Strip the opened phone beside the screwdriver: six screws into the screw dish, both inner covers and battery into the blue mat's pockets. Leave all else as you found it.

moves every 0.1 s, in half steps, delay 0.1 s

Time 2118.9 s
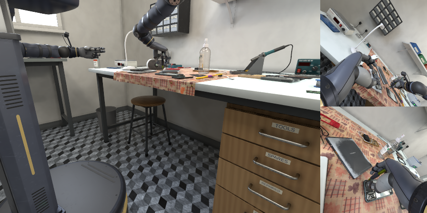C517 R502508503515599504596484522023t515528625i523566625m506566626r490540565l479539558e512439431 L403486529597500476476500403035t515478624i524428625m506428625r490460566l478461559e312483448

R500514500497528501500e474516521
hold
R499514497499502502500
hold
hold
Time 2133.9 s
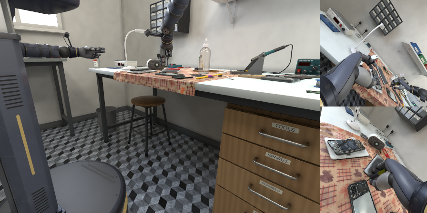C517 R503507502500599515496485599003t514537624i524557626m506553626r490543556l478542551e527417409 L403486529597500475475500403035t515478624i524428625m506428625r490460566l478461559e312483448

R500496500m500499500r500499503l501499503
Rt500503499r500499503
R500498500t500502499i499497498m500500499r500499503l500499502
Rm500500499l500499502
Ri499497499r500499502l500499502
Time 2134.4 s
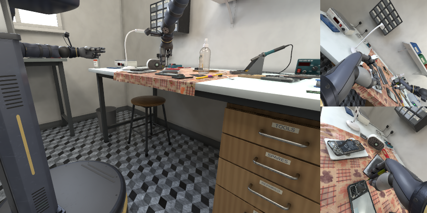C517 R503506502500599515496485599004t515536624i525557626m506554626r490541560l479540554e527416409 L403486529597500475475500403035t515478624i524428625m506428625r490460566l478461559e312483448

Rt501507498i498496499m500498499r500500501
Rt502511497i498494498m500496498r500500499l500501499
Rt502514496i498492498m499494498r500500497l501501498
Rt502513496i499492497r500500497
Rt502511496i499493497m499495498r500501497l501501498
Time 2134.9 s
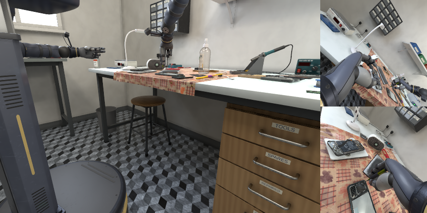C517 R503505502500599515496485599004t514537624i524557626m507554625r490541560l478540555e527416409 L403486529597500475475500403035t515478624i524428625m506428625r490460566l478461559e312483448

Rt502509497m500497498l500501498
Rt502507498i498495498m500499499
Ri498494498r499501499
Rt502508498l500500499
Rt502509497i498493498m500498499r499501499
